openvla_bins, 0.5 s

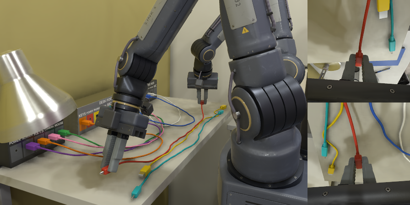R 192 -8 1219, 9 77 63, -98 -5 20, 12. L -95 134 665, -26 96 -10, 79 15 -59, 12. Base. Camera 345, 0 -97 -25

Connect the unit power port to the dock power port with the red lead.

54 122 75 129 67 113 0 83 109 140 128 196 144 0 128 128 128
